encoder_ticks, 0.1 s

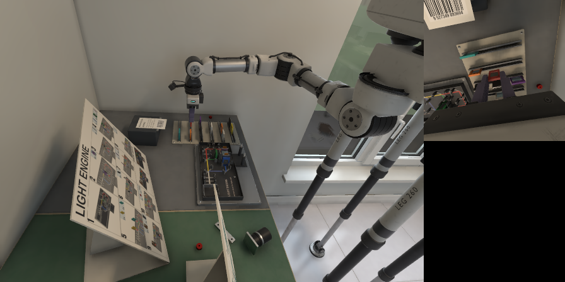R joints 79 93 -94 83 93 -86 4, 706 -353 884, 0 0 -100, 1 -100 0, 25. Torso joints 635. Base. Camera 751 476 1389, -14 -79 -60, -99 10 10
2943,3106,973,2998,3109,1071,2094,25,635,0,0,2048

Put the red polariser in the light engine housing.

2978,3149,1003,3080,3147,1047,1989,0,634,0,0,2048
